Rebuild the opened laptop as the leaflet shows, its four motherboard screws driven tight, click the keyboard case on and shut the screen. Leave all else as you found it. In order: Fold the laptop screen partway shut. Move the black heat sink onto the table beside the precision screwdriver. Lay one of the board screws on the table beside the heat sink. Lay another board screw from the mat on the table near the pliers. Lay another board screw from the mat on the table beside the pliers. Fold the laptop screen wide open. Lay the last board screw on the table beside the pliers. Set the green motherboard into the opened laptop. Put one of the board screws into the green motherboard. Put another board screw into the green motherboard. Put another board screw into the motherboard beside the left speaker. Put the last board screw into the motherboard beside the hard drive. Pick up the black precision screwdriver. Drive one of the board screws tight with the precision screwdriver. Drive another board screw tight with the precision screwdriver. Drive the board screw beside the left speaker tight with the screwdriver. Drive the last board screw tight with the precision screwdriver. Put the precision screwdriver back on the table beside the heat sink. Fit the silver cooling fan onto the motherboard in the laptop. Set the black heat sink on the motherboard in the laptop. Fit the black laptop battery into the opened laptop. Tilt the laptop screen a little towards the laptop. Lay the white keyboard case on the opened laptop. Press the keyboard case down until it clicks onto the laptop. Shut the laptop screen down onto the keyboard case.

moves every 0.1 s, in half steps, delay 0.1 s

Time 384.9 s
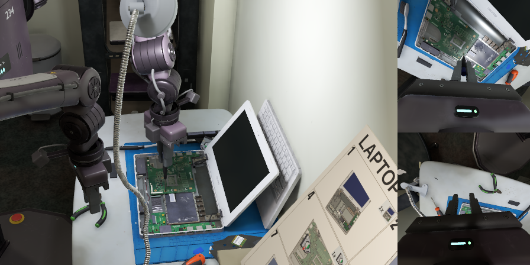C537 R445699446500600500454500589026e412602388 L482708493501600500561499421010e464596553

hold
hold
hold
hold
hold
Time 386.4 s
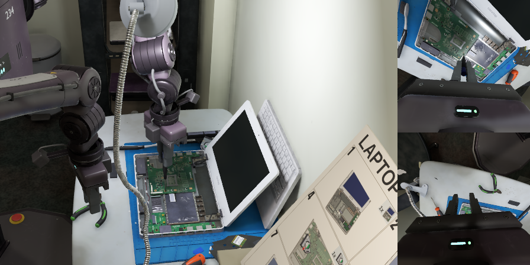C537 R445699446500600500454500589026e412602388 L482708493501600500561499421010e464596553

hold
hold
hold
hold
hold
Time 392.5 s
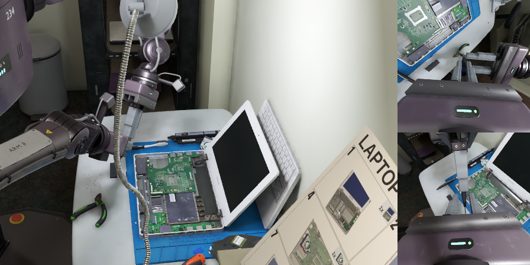C537 R457698497532564570591499459026e408633382 L459695500473577441468436430010e447632609

R502506506
hold
hold
R498502502500500500494
hold
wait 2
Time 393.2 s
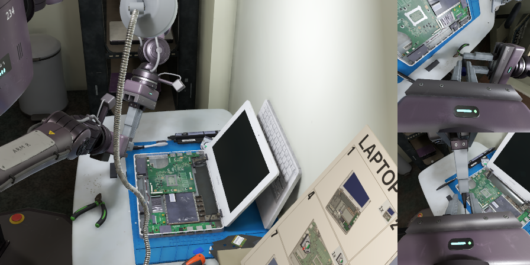C537 R457699498532564570591499459026e409634382 L459694500473577441468436430010e447632609

R500502502500500500494
hold
R500502502500500500495
hold
R498502502500500500497
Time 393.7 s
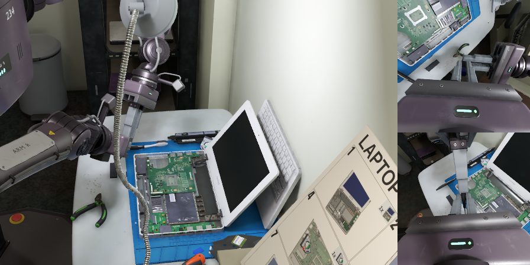C537 R457699498532564570591499459011e409634382 L458695500473577441468436430010e447632609

hold
R498502502500500500497
R500502502500500500497
R500500502500498500497
R498500502498498500497
R498502502500500500497
R498502502500500500497
R500502502500500500497 L500502500500500498520
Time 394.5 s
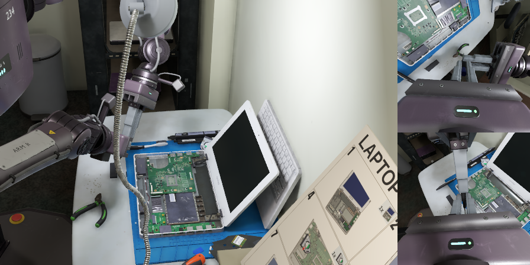C537 R457699498532564570591499459010e409634382 L458694500473576441468436431010e447632609

R500502502500500500497 L500502502
hold
R498502502500500500497
R500502502500500500497
R500502502500500500497
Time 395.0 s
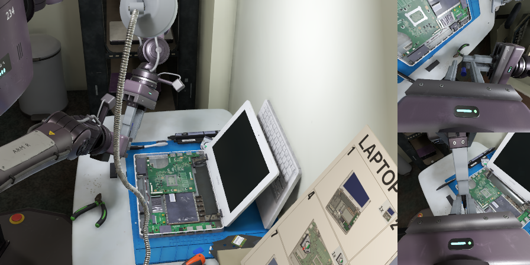C537 R457699498532564570591499459010e409634382 L459694500474577441468436430030e447632609

R500500502498500500497
R500500502498500500497
R500502502500500500497
R500502500500500500497
R500502500500500500497 L500502502
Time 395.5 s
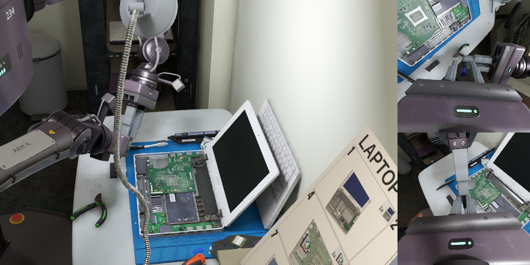C537 R457699498532564570591499459010e409634382 L458695500474577441468436430030e447632609

R500502502500500500497 L502496506
R500502502500500500497 L506488512500500500529
R498502502500500500497 L510476522
R498502502500500500497 L513468530500502500500
R498502502500500500497 L517470536498506498500
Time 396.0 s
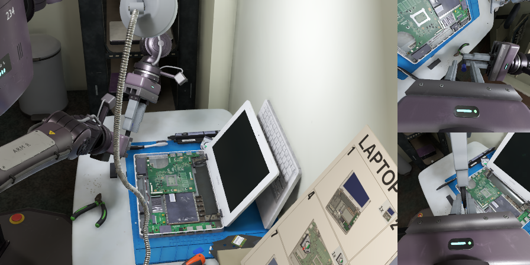C537 R457699498532564570591499459010e409634382 L460690503474577442467436430030e445631611

R498504504498498500497 L521478538496512494500
R494508506494494500497 L525496537496520490500e498480504
R490514510488490500497 L529512537496526486500e506486498
R482522514482484500497 L529520535496530484500
R476526516476480500497 L529526535496530484500
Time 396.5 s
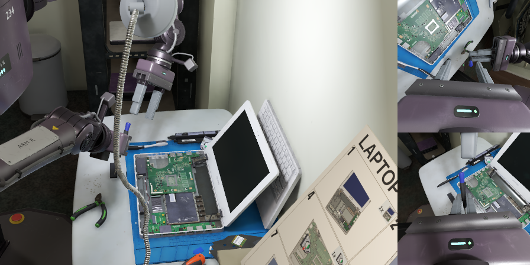C537 R454701500527570566594496466010e413633385 L468689514470578445447438441059e443627613

R474528517474478499497 L529526535496532482500
R472530517474476501497 L529526535496532482500
R472530517472476501497e555478547 L529528533494532482500
R470530517472476501500e555476555 L529528533494532482500
R472530517472476499497e553478561 L529526535496532482500
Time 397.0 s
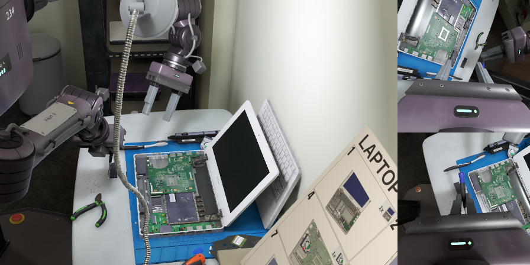C537 R448708504514584553599491488010e425630395 L475695523468580450425446462059e446627611

R472530515472476499497e551478565 L529526535496532482500
R472530515472476499497 L529526535496532482500
R472528517472476501500 L531526535494530482500
R472528515472476501497 L531526535494530482500
R474526515474476499500 L529526535496532482500
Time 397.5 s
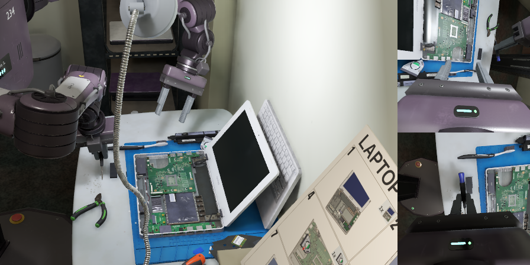C537 R439717508504596528598491517010e440625420 L485702533468584457408461492059e449626607

R474526515474476499497 L529526533496532482500e512480484
R474528515472476499497 L531526533494532482500e512476484
R476530514474478499497 L531526535494532482500e510484484
R480530514478480500497 L531528535496530482500e510492486
R484532510484486502497 L535528529496528484500
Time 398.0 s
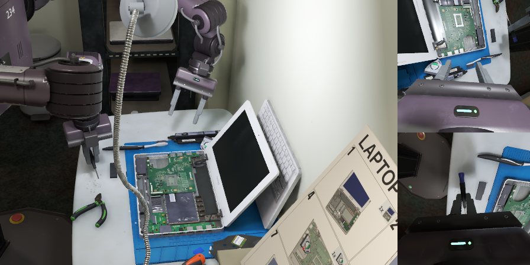C537 R433724511501600507593497537010e445624439 L492709541470587462405476520059e452622603

R490530506490490502497 L540526523496524486500
R496526502494494500497 L548526513498516490500
R498518502498500500497 L554528505500510494500
R500510502500500500497 L556526499
R500504502 L550524497
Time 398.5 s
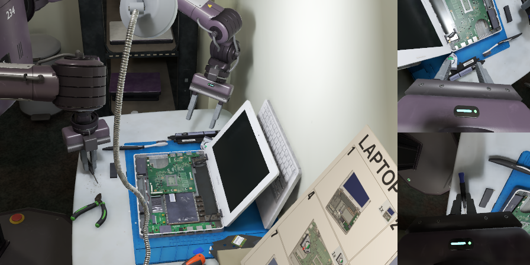C537 R431730512500600500590500543010e445627449 L505716545472590466408485536059e459623594

R500502502500500500497 L536518497
R500502502500500500497 L522510498
R498502502500500498497 L510504500
R498500502500500498497 L502504502
R498500502500500500497
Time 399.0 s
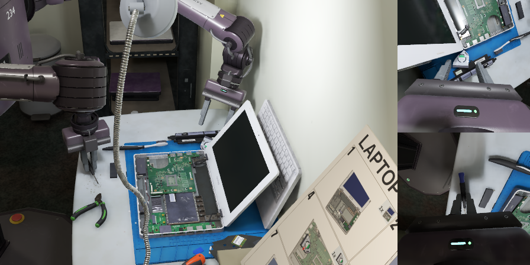C537 R431730512501600500590500544010e445628449 L513719545472590466408485536059e464626583

R500502502500500500497
R500502500500500500497
R500502500500500500497
R498504502500500500497
R498510502500500500497
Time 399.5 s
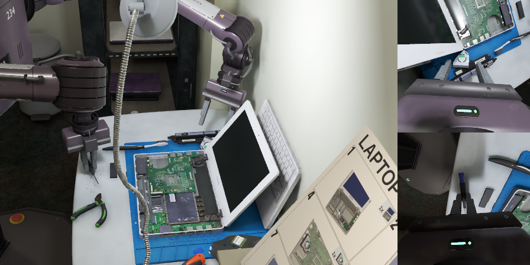C537 R431730512500600500590499544010e445627449 L513719545472590466408485536059e464626583

R500514502500500502497
R500518502500502502497
R498516502500502500497
R498510502500500500497
hold
